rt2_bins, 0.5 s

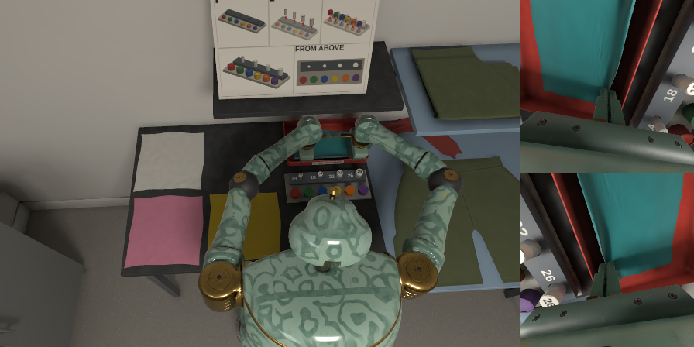R 630 -237 24, 10 0 -100, 99 -1 10, 2. L 632 -47 24, 9 -1 -100, -100 0 -9, 2. Base. Camera -40 157 1197, 46 -3 -89, -6 -100 0

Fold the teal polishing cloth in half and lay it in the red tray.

0 132 128 131 128 130 128 225 132 128 131 128 130 128 224 128 128 128
